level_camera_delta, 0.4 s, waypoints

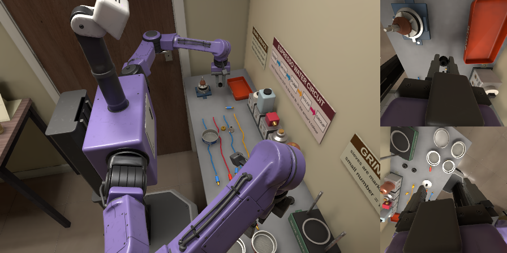R 115 566 230, 0 100 0, -69 0 -73, 94. L 92 793 1033, -1 100 0, 100 1 -5, 22. Base. Camera 888, -6 73 68, 100 9 0

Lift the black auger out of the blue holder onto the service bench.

R500500500 L518574489500503499493 B500500500
